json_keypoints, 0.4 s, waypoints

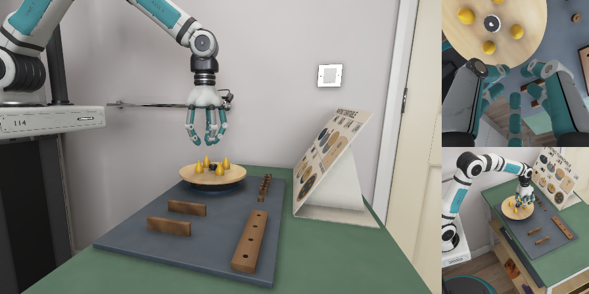R 582 211 179, 0 0 -100, 29 -96 0, 36, tips 0 -26 146, 24 -8 147, 15 21 146, -15 21 147, -24 -8 146. Base. Camera 928 -368 288, -45 87 -19, 89 46 0
{"arm": {"points": [582.5, 211.0, 298.8, 574.4, 237.4, 178.7, 590.4, 184.1, 178.9], "thumb": [0.0, -25.6, 146.4], "index": [24.2, -7.8, 146.6], "middle": [15.4, 20.8, 146.4], "ring": [-15.4, 21.0, 147.0], "little": [-24.1, -7.6, 146.2]}, "base": [0.0, 0.0, 0.000]}

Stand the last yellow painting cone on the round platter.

{"done": true}
